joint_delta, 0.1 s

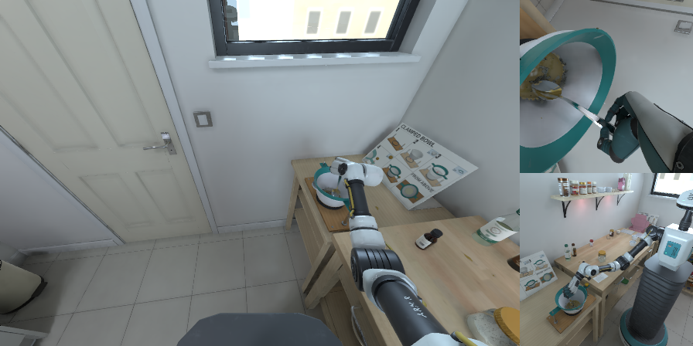R joints 39 17 67 28 -47 -98, 711 -397 186, 71 -53 -46, 50 84 -20, 4, tips 18 32 107, 18 58 108, 7 44 65, -10 42 57, -22 41 52. Torso joints 428. Base. Head 0 41. Camera 79 -6 719, 75 0 -66, 0 -100 0

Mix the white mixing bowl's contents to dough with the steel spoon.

R469492556476473532496t500503498i501495497m500500500r500499500l500500500 B500500500
